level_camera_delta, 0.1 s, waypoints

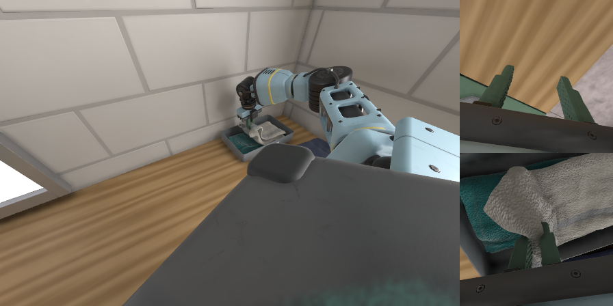R 108 462 659, 18 98 10, 84 -20 51, 12. L -447 411 -182, 0 100 -1, 76 -1 -64, 60. Base. Head -50 45. Camera 1377, 0 71 71, 100 0 0

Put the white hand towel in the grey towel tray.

R480520490496500507494 L500500500 B500500500 E501500
